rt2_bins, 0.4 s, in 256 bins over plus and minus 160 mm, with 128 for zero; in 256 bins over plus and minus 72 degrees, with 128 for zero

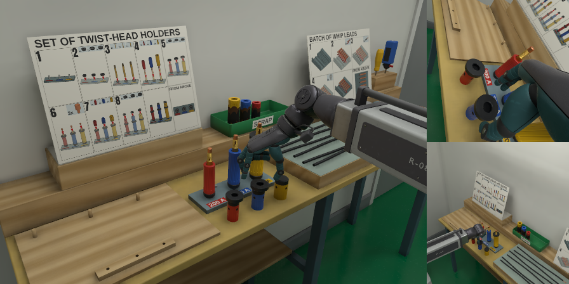R 618 -71 105, 0 0 -100, 80 60 0, 69, tips 15 5 122, 24 89 123, 7 89 123, -8 31 79, -18 32 70. Base. Camera 146 581 572, 64 -64 -43, -71 -71 1

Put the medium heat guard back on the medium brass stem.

0 128 128 110 128 128 128 96 128 132 128 128 124 128 128 124 128 128 128 128 128 128 128 128 128 128
